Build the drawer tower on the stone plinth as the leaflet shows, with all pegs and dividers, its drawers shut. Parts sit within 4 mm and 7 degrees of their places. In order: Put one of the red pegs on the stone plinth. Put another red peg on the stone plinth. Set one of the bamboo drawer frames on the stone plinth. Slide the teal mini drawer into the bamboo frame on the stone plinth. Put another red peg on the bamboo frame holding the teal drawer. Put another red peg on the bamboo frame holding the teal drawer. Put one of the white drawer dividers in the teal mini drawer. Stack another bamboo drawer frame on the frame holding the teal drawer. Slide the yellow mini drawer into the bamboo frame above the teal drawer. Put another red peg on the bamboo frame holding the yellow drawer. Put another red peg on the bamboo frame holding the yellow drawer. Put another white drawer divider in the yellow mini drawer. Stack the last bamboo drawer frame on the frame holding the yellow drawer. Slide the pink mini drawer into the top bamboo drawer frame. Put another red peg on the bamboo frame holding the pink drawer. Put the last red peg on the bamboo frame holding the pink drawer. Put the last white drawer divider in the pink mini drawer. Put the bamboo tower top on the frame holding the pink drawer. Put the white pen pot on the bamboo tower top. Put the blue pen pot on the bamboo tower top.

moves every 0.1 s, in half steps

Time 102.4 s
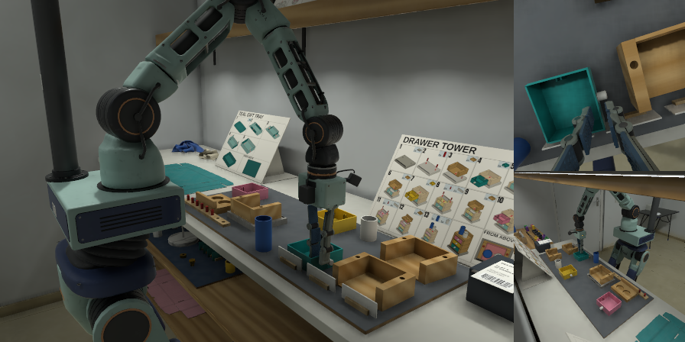C514 R533605467499600500552500414022e491462494

R500526500
R500512500
hold
hold
R500500500500500500478
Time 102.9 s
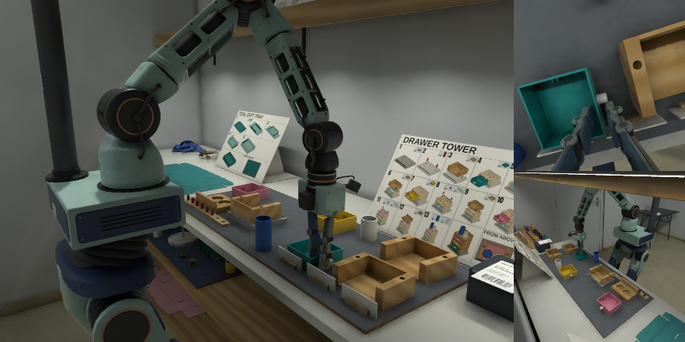C514 R533607467500600500552500414022e494463494

R500500500
hold
hold
hold
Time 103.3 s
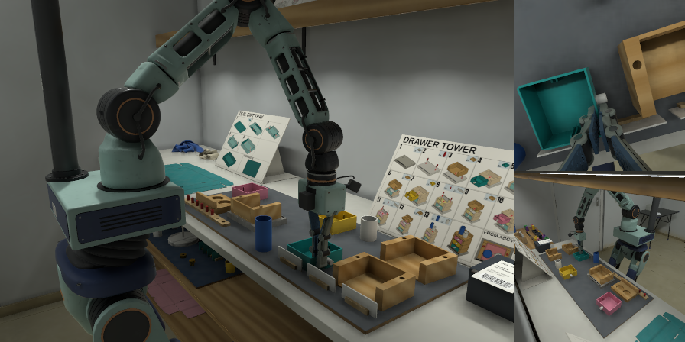C514 R533607467500600500552500414002e494464494

hold
R500480500
R500456500
R498428500e453462511
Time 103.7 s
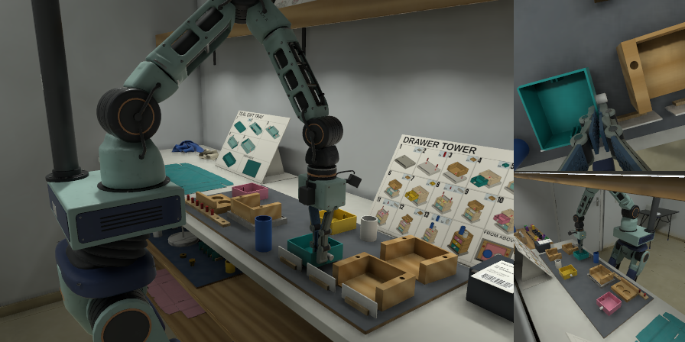C514 R533603467500600500552500414002e491461494

R500408502e439454510
R499400510500496500500e430452505
R498404520500490500500e430456503
R499428546498478502500e440468506
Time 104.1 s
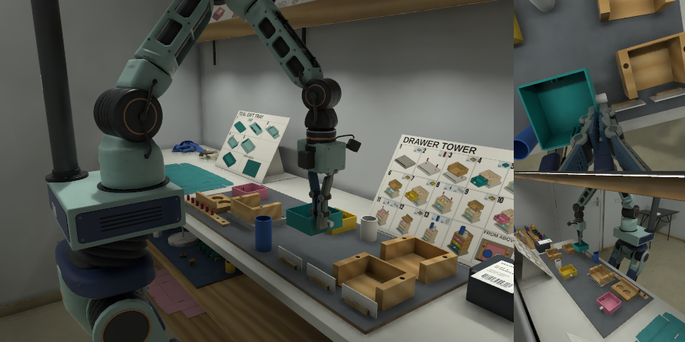C514 R533582469501600501555500416002e476450495

R501454572498468502500e455480513
R501480592498458500500e468492519
R501494604500452500500e476498523
R501500604502452500500e484504524
